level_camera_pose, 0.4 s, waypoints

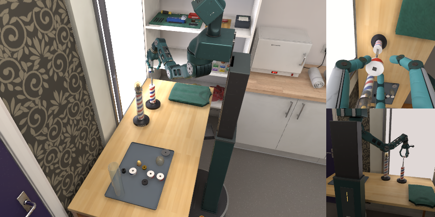R -84 914 1586, -1 100 0, 79 1 -62, 52, tips 0 -34 152, 29 17 153, -30 17 152. Base. Camera 1271, -1 64 77, 100 1 0
R479729646499600500579501438052t500500500i500500500m500500500 B500500500

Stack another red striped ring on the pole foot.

R479735646499600500578501438049t500502499m502499500
